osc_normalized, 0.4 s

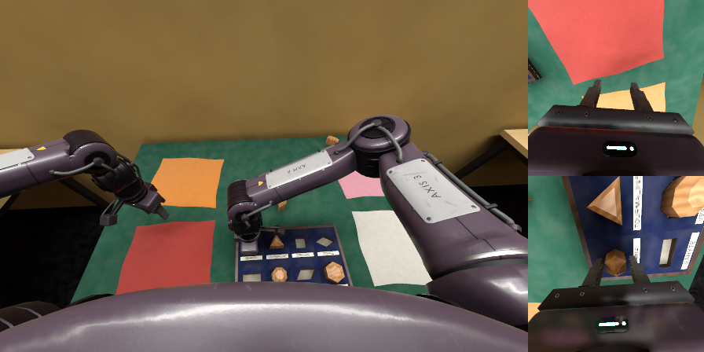R 307 46 854, 0 0 -100, -100 -5 0, 47. L 380 350 942, 0 0 -100, 30 95 0, 53. Base. Head 0 54. Camera 128 3 1504, 58 0 -82, 0 -100 0

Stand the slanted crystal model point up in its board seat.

[0.102, -0.043, 0.323, 0.000, 0.001, 0.007, 0.15, 0.000, 0.000, 0.000, 0.000, 0.000, 0.000, 0.04, 0.000, 0.000, 0.000, 0.000, 0.000]
